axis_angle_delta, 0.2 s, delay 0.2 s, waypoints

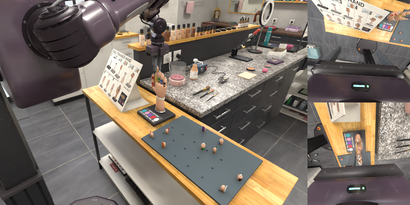R 579 8 1109, 1 1 -100, 99 -14 1, 16. L 442 247 1278, 0 0 -100, 0 -100 0, 110. Base. Camera -81 -623 1437, 61 61 -51, 71 -71 1

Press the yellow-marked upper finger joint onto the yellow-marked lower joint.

right position: -0.1 -0.1 -1.0; rotation: -0.58 0.81 0.13 0.4; gripper: 0.0
left position: 0.1 -0.1 0.0; rotation: 0.97 -0.23 -0.05 0.1
base: 0.0 0.0 0.0
